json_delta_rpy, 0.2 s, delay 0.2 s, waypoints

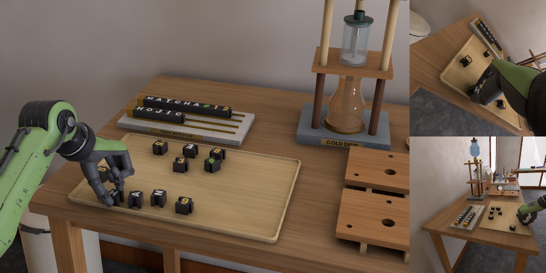R 371 -229 25, 3 -25 -97, 99 12 0, 11, tips 15 27 125, 15 64 126, 6 43 74, -10 40 66. Base. Camera -245 -778 596, 76 44 -49, 50 -87 0

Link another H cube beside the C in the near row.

{"arm": {"position": {"x": 0.0, "y": 0.0, "z": 10.0}, "rotation": {"roll": -0.2, "pitch": -0.3, "yaw": -0.8}, "grip": 0.00, "thumb": {"thumb_x": 1.0, "thumb_y": 5.1, "thumb_z": -1.1}, "index": {"index_x": 1.1, "index_y": -4.6, "index_z": -1.1}, "middle": {"middle_x": 0.0, "middle_y": 0.1, "middle_z": -4.1}, "ring": {"ring_x": 0.0, "ring_y": 0.0, "ring_z": -3.1}}, "base": {"forward": 0.3, "left": 0.0, "turn_left": 0.0}}
